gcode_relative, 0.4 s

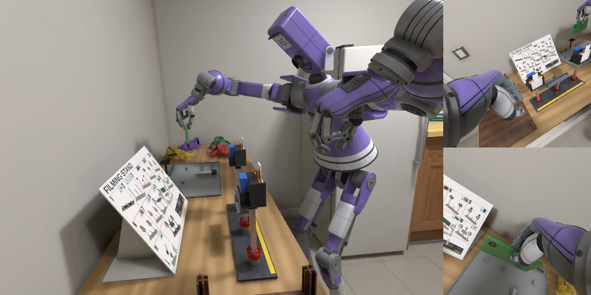R 578 -287 1113, 2 2 -100, 89 -45 1, 4, tips 15 35 125, 25 53 126, 7 55 126, -10 43 56. L 533 452 1160, -13 -22 -97, -86 51 0, 13, tips 15 -33 124, 24 -60 126, 6 -61 125, -10 -40 66. Base. Camera 914 755 1283, -42 -87 -25, -89 45 -6

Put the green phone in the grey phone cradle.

T1 G91 G1 X-4.5 Y102.4 Z20.7 A0.4 B-0.3 C-0.7 S0.4
T2 G91 G1 X0.0 Y0.0 Z0.0 A0.0 B0.0 C0.0 S12.4
